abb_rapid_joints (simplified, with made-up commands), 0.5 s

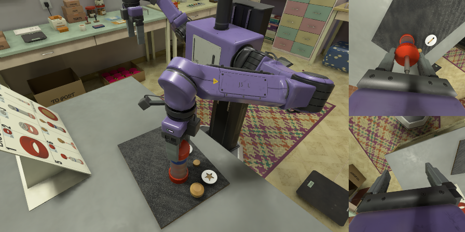R joints 154 39 60 104 99 118 -165, 393 -154 260, 0 0 -100, 0 100 0, 94. L joints 121 64 74 88 -31 -127 -170, 513 380 147, 1 -1 -100, -86 -51 -1, 59. Torso joints 585. Base. Camera 699 669 561, -39 -65 -66, -85 52 -1
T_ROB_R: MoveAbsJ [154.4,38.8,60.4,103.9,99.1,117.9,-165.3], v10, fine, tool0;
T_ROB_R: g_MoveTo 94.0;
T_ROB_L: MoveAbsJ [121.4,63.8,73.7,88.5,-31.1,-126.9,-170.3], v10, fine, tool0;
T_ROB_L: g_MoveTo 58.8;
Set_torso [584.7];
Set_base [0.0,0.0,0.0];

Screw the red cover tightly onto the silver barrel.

T_ROB_R: MoveAbsJ [154.6,38.9,60.4,103.9,99.1,118.0,-165.4], v20, fine, tool0;
T_ROB_L: MoveAbsJ [122.6,63.2,72.9,88.9,-29.5,-128.9,-170.1], v10, fine, tool0;
T_ROB_L: g_MoveTo 75.8;
Set_base [0.1,0.0,0.0];
